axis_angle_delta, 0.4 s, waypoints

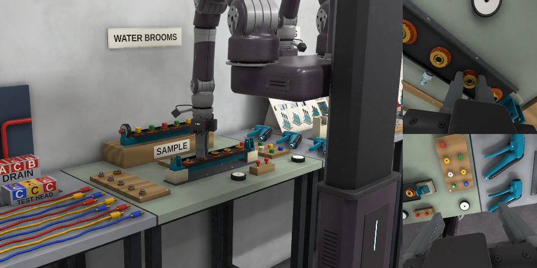R 377 -357 1076, 0 0 -100, 0 -100 0, 94. L 383 54 875, 1 0 -100, -48 88 -1, 24. Base. Camera -739 1107 1298, 71 -66 -23, -68 -73 0

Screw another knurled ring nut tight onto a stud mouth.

right position: 0.0 0.0 0.0; rotation: -0.53 -0.84 -0.07 0.1
left position: 0.0 0.0 0.0; rotation: 0.01 -0.01 -1.00 33.6; gripper: 1.6
base: 0.0 0.0 0.0
